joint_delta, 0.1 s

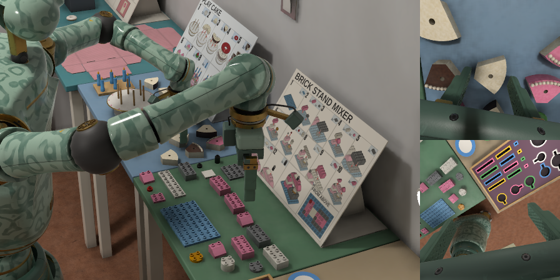R joints 135 41 -103 61 -125 137 149, 604 -356 339, 0 0 -100, 0 -100 0, 110. L joints 94 64 -93 108 110 -95 89, 492 330 34, 0 0 -100, -26 97 1, 56. Torso joints 196. Base. Camera 461 -1454 1081, 6 86 -51, 100 -6 1

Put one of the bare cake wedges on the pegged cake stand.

L483498499495478520492500 B500500500
